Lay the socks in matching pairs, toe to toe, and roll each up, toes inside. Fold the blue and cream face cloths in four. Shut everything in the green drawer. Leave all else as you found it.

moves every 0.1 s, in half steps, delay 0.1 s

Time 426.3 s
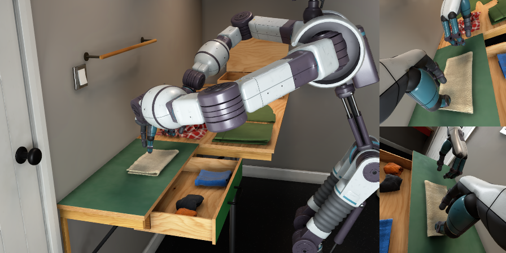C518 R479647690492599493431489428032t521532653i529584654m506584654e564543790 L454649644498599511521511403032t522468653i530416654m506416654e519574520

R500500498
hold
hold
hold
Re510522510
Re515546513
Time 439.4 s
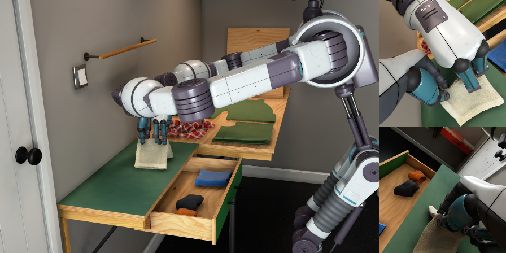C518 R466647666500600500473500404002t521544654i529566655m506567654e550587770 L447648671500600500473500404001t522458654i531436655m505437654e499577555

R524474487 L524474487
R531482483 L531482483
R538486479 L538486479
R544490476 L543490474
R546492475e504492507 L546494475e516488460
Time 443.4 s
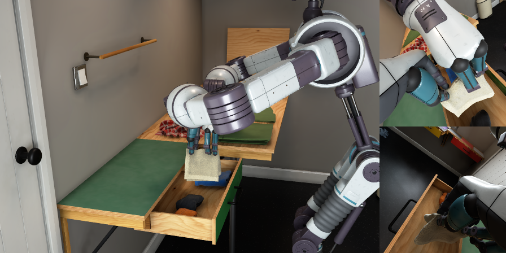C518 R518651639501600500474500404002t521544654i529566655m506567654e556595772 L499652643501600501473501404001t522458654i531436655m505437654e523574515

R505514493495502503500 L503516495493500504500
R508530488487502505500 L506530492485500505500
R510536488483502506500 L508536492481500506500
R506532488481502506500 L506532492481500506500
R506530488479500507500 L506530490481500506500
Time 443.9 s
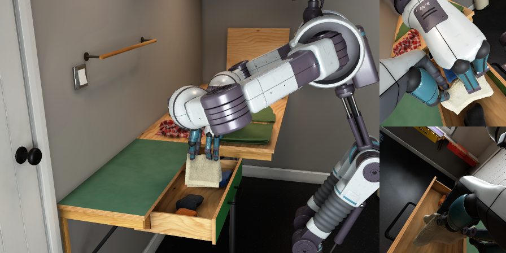C518 R519658635497599489472488405002t521545653i529566655m506567654e563603774 L500659641496599488473487405001t522458654i531436655m505437654e520575518

R504528489479500507500 L502524489479500507500t502475491e479496525
R502522491479500507500 L500520492479500505500
R503520493479500507500 L501520494479500505500
R503520493479500505500 L503520493479500507500
R503518493479500505500 L501516494479500507500
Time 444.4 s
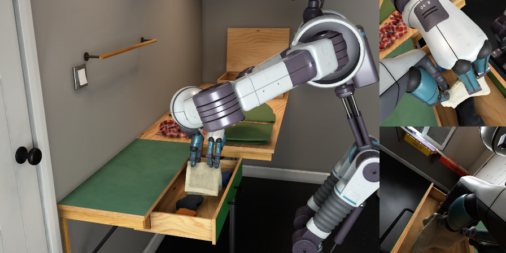C518 R520664632491595470474468409001t521545653i529567655m506567654e573611777 L500665638491595469474468409001t522459654i531437655m505437654e515576525

R500516492479500507500 L498514492479500507500
R500518492479500505500 L499516494479500505500
R500516492479500505500 L499516494479500505500
R503516493479498507500 L501516494479500507500
R501516494481498506500e497492505 L501514494481500506500
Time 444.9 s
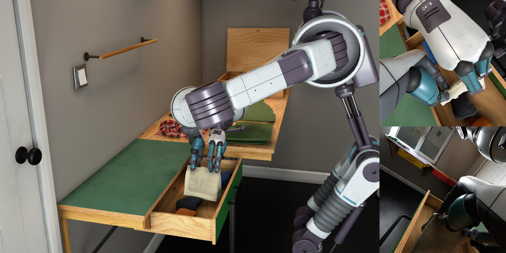C518 R520668629486586452476450417001t521546653i529567655m506567655e576612778 L500669635486586451477449417001t522459654i531437655m505438654e510577533

R499512494482500504500e514516499 L499512494483500506500
R501510494486500503500e531538493 L499510496486500503500
R501504496488500503500e537542492 L500506498490500502500
Re525528494 L500500498494500501500
L500500500
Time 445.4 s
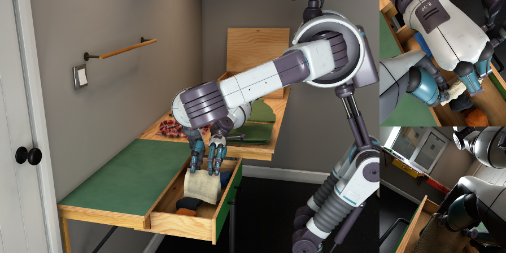C518 R519670628484580442478440423001t521546653i529567655m506567655e582619777 L500671633484580442478440423001t522459654i530437655m505438654e507578539

hold
R500500498
hold
hold
hold
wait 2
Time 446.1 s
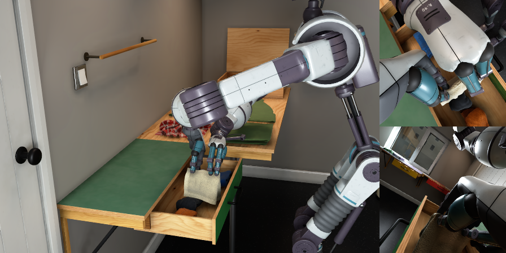C518 R519670628484580442478440423001t520546653i529567655m506567655e582619777 L500671633484580442478440423001t522459654i530437655m505438654e507578539

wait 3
R500506500 L500506500
R502512500 L500512500
R502518502 L500518500e497502507
R501520506498500502500 L499520504
R505518511 L503518512
R506514519 L506514519
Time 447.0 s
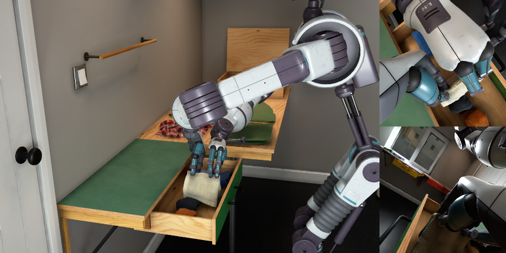C518 R519673628483580442478440423001t521546653i529567655m506567655e586623776 L500674634484580442478440423001t522459654i530437655m505438654e506579540

R508510525 L506510525
R508510529 L507510531
R508510529 L508510529502502500500
R508510527502500498500 L506510527
R508512525503500497500 L506510525502500500500
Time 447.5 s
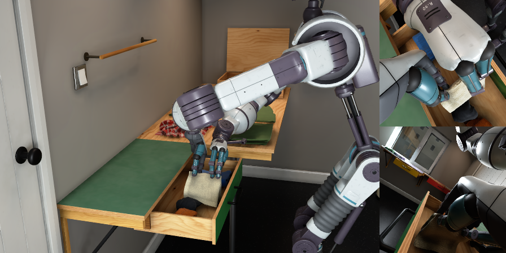C518 R521677636483580442478440423001t521546653i529567655m506567655e596627778 L502678641484580442478440423001t522459654i531437655m505438654e504583547

R506512525504500499500 L505510523504500499500
R506514525 L505514523
R507514523502500500500e513494511 L505514523504500499500
R507514523504500499500e507490513 L505514523
R505514523504500499500e508492510 L505514523504500499500
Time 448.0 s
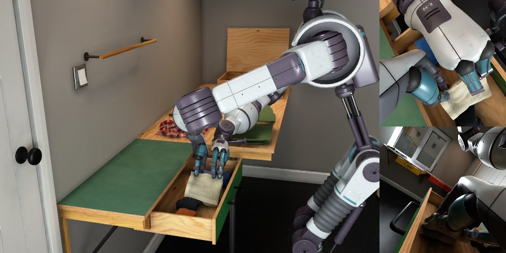C518 R523680642484581444478442422001t521546653i529567655m506567655e599626781 L503681647484582444477442422001t522459654i531437655m505438654e503586551

R507518523503500497500e510494510 L505516523504500499500
R505516521504500499500e508494508 L505516521504500501500
R505518521506500499500e508496508 L505518521504500499500
R507518521e510496508 L504518520506502499500e499508513
R507518521504500499500e510496506 L504518520506502499500
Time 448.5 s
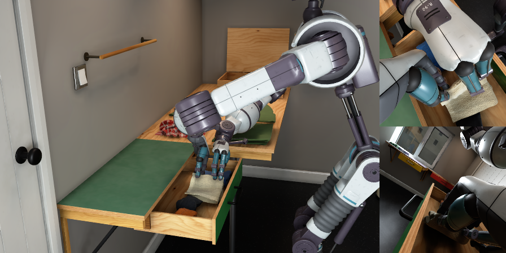C518 R524684648485584448477446419001t521546653i529567655m506567654e602624784 L505686654485583447477445420001t522459654i531437655m505438654e503589556

R504518520504500499500 L504518520504500499500
R506520519503500497500 L504520520504500499500
R504518518504500499500 L504518518
R503516516 L503516514504500499500
R503514512502500500500 L503514512
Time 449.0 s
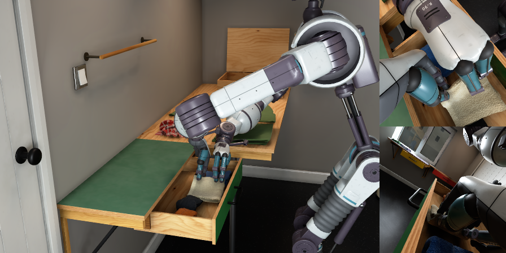C518 R526690654485586451477449417001t521546653i529567655m506567654e605624785 L507691660486586451476449418001t522458654i531437655m505438654e503593560

R502510508 L500510508
R501506506502500500500 L499506506
R501504504 L500504502
hold
hold
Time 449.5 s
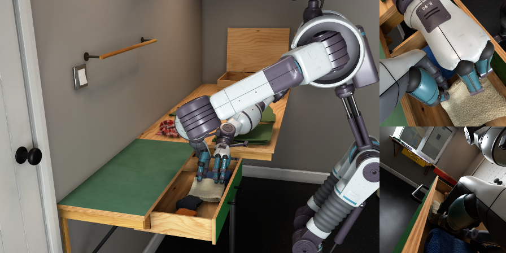C518 R526692656486586452476450417001t521546653i529567655m506567654e606624785 L507693661486586451476449417001t522458654i531437655m505438654e503594561

hold
Rt503519493i500486494m501495497 Lt502478493i498513495m501504498
R502502500t502506497i500498498m500503499 Lt501490497i499500499m500494500
Rt501492500i500511499m500513500 L500502500t500504499i500485501m500486500
R500502498t501487500i500515499m500515500 L500504498t500509500i500481501m500486500
R500502498t501485501i500516500m500514501 Lt500512500i500479500m500482501
Rt500491500i500509500m500506500 Lt500508500i500489499m500490501
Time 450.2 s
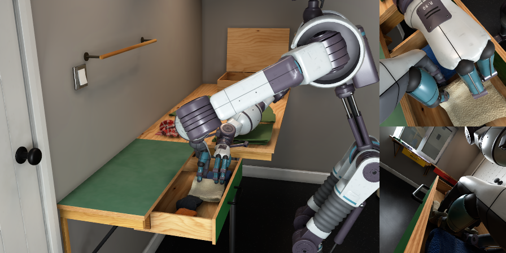C518 R526692656486586452476450417016t521540653i530575654m506578654e606624785 L507694661486586451476449417014t521461653i530425656m506426654e503595561

Rt500497500i500503500m500501500 L500502500t500503500i500497499
Ri500499500 Li500502499
Lt500499500
Rt500501500
L500498500
R501496504 L501494504502500500500
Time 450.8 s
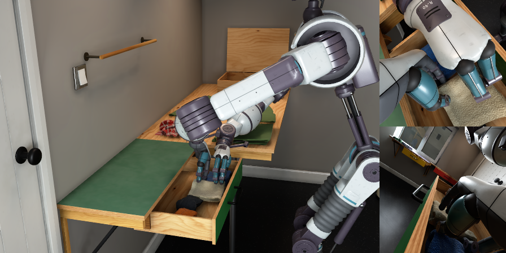C518 R526693656486586452476450417031t522532653i530583654m506584654e606624785 L507694661486586451476449417030t521467653i530417654m506417654e503595561

R501488506502500498500 L502486508
R500480510503498497500 L505478511504500499500m501500500
R501474514504498499500e486468520 L505470515506500499500
R503468516506500499500 L503462512508500498500
R503460516507500496500 L499456506509500496500
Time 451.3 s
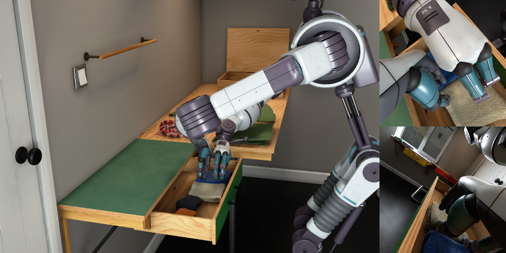C518 R527688658487588454476452415030t522533653i530583654m506584654e604620788 L508688664487588455476453415030t521467653i530417654m506416655e503593560

R502458516511500495500 L498456500513500495500m499500500e503478467
R503458514517500494500 L498458498517500494500e509480457
R503458512519500494500 L497458497519500494500e514484452
R500458510517498494500 L495462495519500494500e514486452
R502464508515500495500 L497468495518500496500
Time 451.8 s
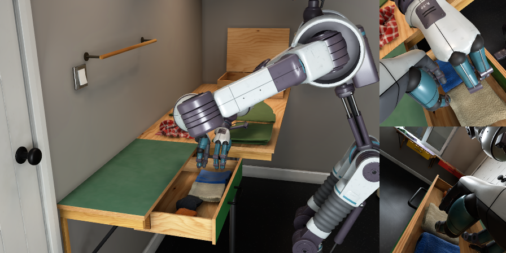C518 R528675663491594467474466409030t522533653i530583654m506583654e594602795 L507676665491595470474469409030t521467653i530417654m506416655e505588549

R500468508514500497500e479470507 L497474495516498497500
R499480504508500498500 L497484497509500496500
L500496498
L500502500500500500500
hold
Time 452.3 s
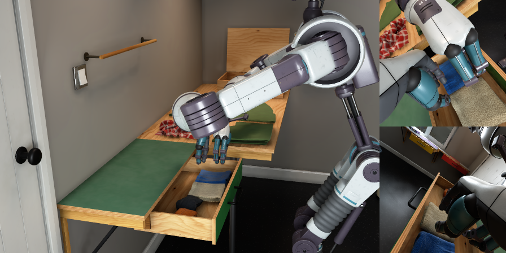C518 R528671664493596473474472408030t522533653i530583654m506583654e592598796 L507672664494597477473476407030t521467653i530417654m505416655e507587543

hold
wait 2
R502500500
R502500498
hold
hold
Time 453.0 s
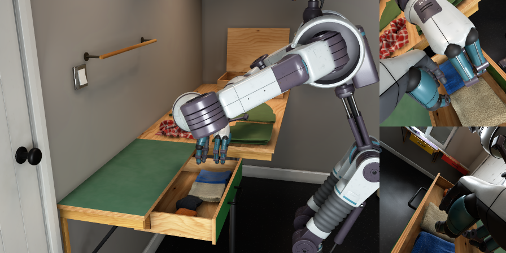C518 R528671664493596473474472408030t522533653i530583654m506583654e592598796 L507672664493597477473476407030t521467653i530417654m505416655e507587543

hold
R508494500505500503500t500502500i500497500m500497500 L493484489504498499500t500504500i500496500m500496500
R516488500509500504500t500504500i500496500m500495500 L487466476506496499500t500507500i500493500m500493500
R522484499512502506500i500495500m500495500 L480456467508494498500t500510500i500490500m500490500
R526486498514502507500t500503500i500495500m500495500 L480454466510494498500t500511500i500489500m500489500
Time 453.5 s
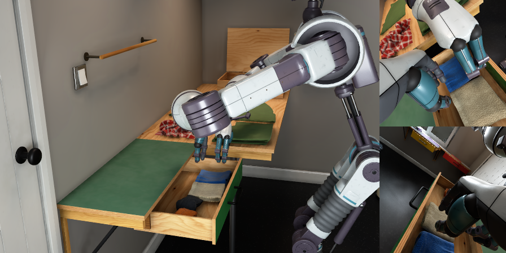C518 R531669664490597478474477406023t522536653i530580655m506579654e593598797 L504666660495598481476480405043t521474653i530410654m505410655e510584537

R526488498514502507500t500503500i500495500m500495500 L478454466510494498500t500512500i500489500m500489500
R526490498514502507500t500503500i500495500m500495500e508506500 L474454467510492498500t500512500i500489500m500489500
R528496498512502508500t499503500i500495500m500495500e510510500 L474458465509492496500t500512500i500489500m500489500
R528498496512502510500t499503500i500495500m500496500 L472458465507494496500
R534502495512502510500t500503500m500497500 L472462465506494499500e520472463
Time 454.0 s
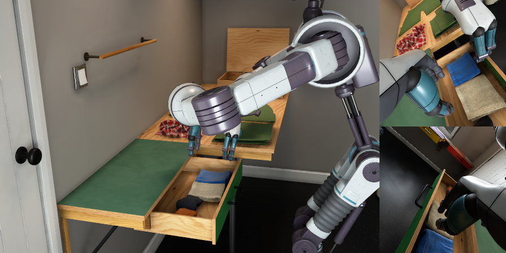C518 R538667664484598490474485405013t521540653i530573655m506573655e595600797 L498655652498599489481489402075t521489653i530394655m505394655e515579526

R536502494510502510500t500504500 L470460466504492499500
R538508494508502510500t500504500 L466462467504492499500
R539514491511502512500t500504500 L464466467504494499500
R537514490511502512500t500504499i500497499m500498499 L462466468504494499500
R535516490511502512500t500500501i500501500m500499500 L462464466504492499500
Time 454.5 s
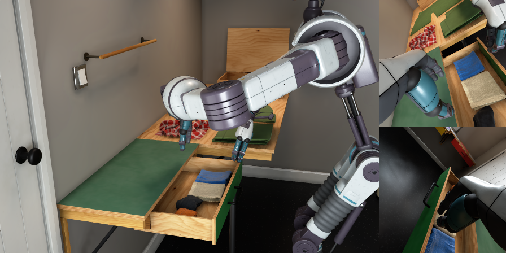C518 R547669662473596500473492404005t521545653i530570655m506570654e601607795 L490645643499600494487493401080t521492653i530392654m505392655e521573517

R533520491509500512500t500500501i500501500m500501500 L462466466504492499500
R531522491509500512500m500501501 L462468466504492499500
R529528492509500512500t500501500m500501500 L460468466502492500500
R527534492507500513500 L460468466502492502500
R519538494507500513500 L460468468502492502500e513482483
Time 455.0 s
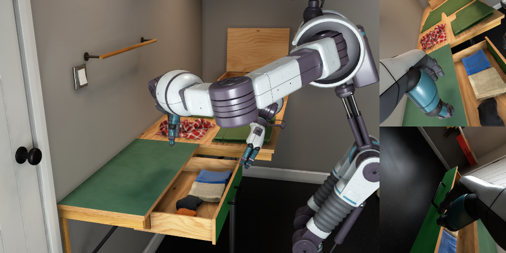C518 R556677660462592508473498404005t521546654i530570654m506570654e610619790 L478635633500600497496497400080t521492653i530392654m505392655e526568510

R513540495507500511500 L460470466502490500500e511480485
R505542497506500507500 L460472466502492500500
R502544500503500505500e510516488 L459474464502492500500
R498542500503500503500 L463476463502490500500
R494536501503500503500 L467476464502492500500
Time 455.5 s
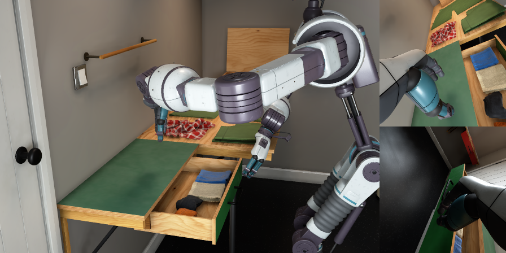C518 R557688660456589513473500404005t521546654i530570654m506571654e615625787 L467627624500600500504500400080t521492653i530392654m505392655e529565506

R492526502 L473482473500494500500
R492518502 L482490482
L490496492
R497502503
hold
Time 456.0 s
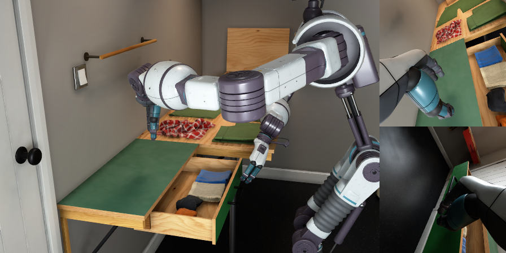C518 R555692660455588513473501404005t521546654i530570654m506571654e615626786 L462625619501600500507500400080t521492653i530392654m505392655e530564505

R500500500
hold
hold
R496500501
R494500501
R492500502
